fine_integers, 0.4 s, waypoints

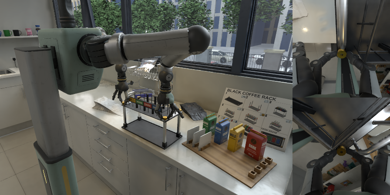R 404 -283 204, 0 0 -100, 80 -60 0, 21, tips 0 -20 144, 23 95 136, 0 19 146, -23 94 136. L 393 74 204, 0 -1 -100, -5 -100 1, 21, tips 0 21 144, 23 -94 136, 0 -17 145, -23 -93 136. Base. Camera -324 -874 661, 66 67 -34, 71 -71 -2
40418,-28280,20415,-28113,-13988,-29,2144,0,-2021,14406,2303,9478,13554,0,1892,14604,-2303,9382,13611,39322,7450,20409,31279,-741,24,2081,0,2145,14444,2303,-9406,13622,0,-1706,14543,-2303,-9327,13644,0,0,0

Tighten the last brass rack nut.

40451,-28254,20376,-29273,-11306,3,322,0,-883,14026,2303,8795,13993,0,-16,13834,-2303,8696,14030,39415,7430,20403,30976,-3870,14,312,0,909,14057,2303,-8770,13999,0,42,13941,-2303,-8778,13915,1,-8,2
